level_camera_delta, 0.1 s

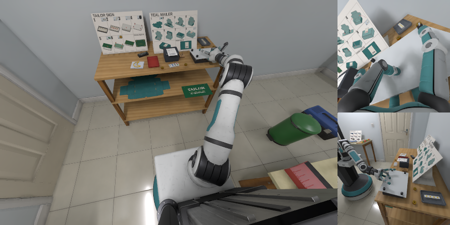R 347 499 965, -18 25 95, 4 97 -25, 31, tips 0 13 129, 86 -28 146, 15 25 156, -12 25 156, -85 -28 147. Base. Head -11 55. Camera 1364, 0 82 57, 100 0 0

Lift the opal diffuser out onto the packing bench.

R499499499503500500497t500507492i500500500m499494499r500495499l500500499 B500500500
